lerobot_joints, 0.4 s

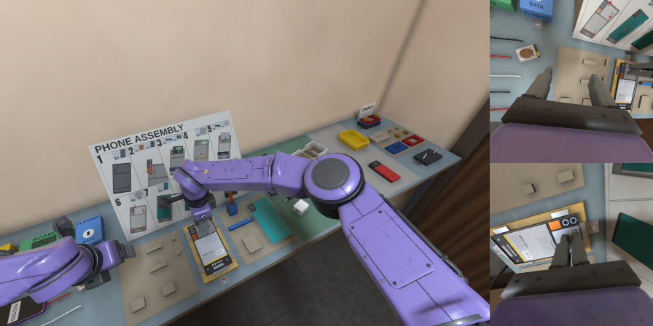R joints 96 1 61 63 87 80 -68, 560 15 831, 0 0 -100, 98 19 0, 10. L joints 141 55 26 137 47 57 85, 456 224 909, 49 -3 -87, 22 -96 15, 70. Torso joints 726. Base. Camera 132 -19 1449, 73 -17 -66, -22 -97 0
{"right_j1.pos": 96.0, "right_j2.pos": 1.4, "right_j3.pos": 60.8, "right_j4.pos": 62.7, "right_j5.pos": 86.9, "right_j6.pos": 80.1, "right_j7.pos": -68.1, "right_grip.pos": 11, "left_j1.pos": 141.2, "left_j2.pos": 54.6, "left_j3.pos": 26.0, "left_j4.pos": 136.5, "left_j5.pos": 47.4, "left_j6.pos": 57.0, "left_j7.pos": 84.7, "left_grip.pos": 74, "t1.pos": 725.7, "forward.pos": 0.0, "left.pos": 0.0, "turn_left.pos": 0.0}

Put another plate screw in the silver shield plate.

{"right_j1.pos": 96.5, "right_j2.pos": 1.5, "right_j3.pos": 60.9, "right_j4.pos": 62.9, "right_j5.pos": 87.0, "right_j6.pos": 80.5, "right_j7.pos": -68.2, "right_grip.pos": 6, "left_j1.pos": 141.2, "left_j2.pos": 54.6, "left_j3.pos": 26.0, "left_j4.pos": 136.5, "left_j5.pos": 47.4, "left_j6.pos": 57.0, "left_j7.pos": 84.7, "left_grip.pos": 74, "t1.pos": 725.7, "forward.pos": 0.0, "left.pos": 0.0, "turn_left.pos": 0.0}
